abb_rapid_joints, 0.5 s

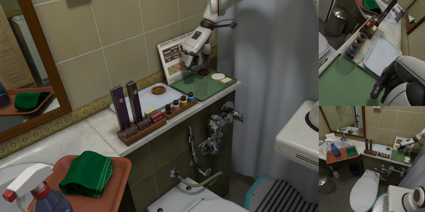R joints 8 20 98 18 76 -127, 606 48 57, 3 -4 -100, 20 98 -3, 6, tips 25 46 153, 26 85 155, 9 62 103, -14 57 92, -30 56 83. Torso joints 390. Base. Camera -34 878 577, 63 -55 -55, -71 -69 -12
MoveAbsJ [8.2,19.7,98.0,18.2,75.8,-127.2], vmax, fine, tool0;
g_MoveTo 6.4;
Set_thumb [24.6,45.8,153.3];
Set_index [25.6,85.5,155.5];
Set_middle [8.7,61.6,103.4];
Set_ring [-14.3,57.0,92.3];
Set_little [-30.1,55.5,83.4];
Set_torso [389.7];
Set_base [0.0,0.0,0.0];

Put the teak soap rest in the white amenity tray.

MoveAbsJ [8.5,24.2,95.7,18.7,78.6,-132.2], vmax, fine, tool0;
g_MoveTo 7.1;
Set_thumb [24.4,45.9,153.6];
Set_index [24.6,87.5,156.5];
Set_middle [8.7,61.6,105.4];
Set_ring [-14.3,57.0,94.3];
Set_little [-30.1,55.5,84.4];
Set_base [0.1,0.1,0.0];
